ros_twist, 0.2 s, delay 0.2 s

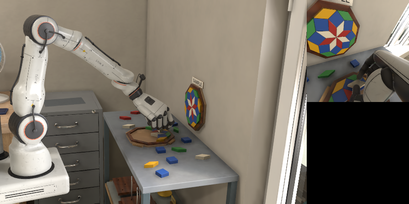R 632 46 47, 31 18 -93, 53 -85 1, 9, tips 24 44 155, 25 84 157, 9 64 89, -14 61 79, -31 60 72. Base. Camera -21 -1311 618, 39 87 -28, 92 -40 3

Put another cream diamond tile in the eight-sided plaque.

twist: {linear: {x: -0.039, y: 0.063, z: -0.025}, angular: {x: 0.00, y: 0.00, z: 0.00}}
gripper: {position: 0.000}
thumb: {thumb_x: 0.000, thumb_y: 0.000, thumb_z: 0.000}
index: {index_x: 0.000, index_y: 0.000, index_z: 0.000}
middle: {middle_x: 0.000, middle_y: 0.000, middle_z: 0.000}
ring: {ring_x: 0.000, ring_y: 0.000, ring_z: 0.000}
little: {little_x: 0.000, little_y: 0.000, little_z: 0.000}
cmd_vel: {linear: {x: 0.000, y: 0.000}, angular: {z: 0.00}}
